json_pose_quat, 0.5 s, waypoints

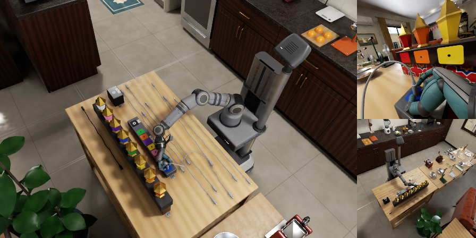R 641 112 48, -19 84 -50, 96 26 7, 15, tips 15 20 90, 14 59 91, 6 37 60. Base. Camera 1065 677 1444, -38 -46 -80, -82 58 5
{"arm": {"position": [0.641, 0.112, 0.048], "rotation": [0.377, -0.512, -0.699, -0.327], "gripper": 0.015, "thumb": [0.015, 0.020, 0.090], "index": [0.014, 0.059, 0.091], "middle": [0.006, 0.037, 0.060]}, "base": [0.000, 0.000, 0.000]}

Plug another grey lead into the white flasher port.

{"arm": {"position": [0.641, 0.053, 0.092], "rotation": [0.372, -0.516, -0.701, -0.324], "gripper": 0.014, "thumb": [0.014, 0.020, 0.091], "middle": [0.006, 0.036, 0.062]}}
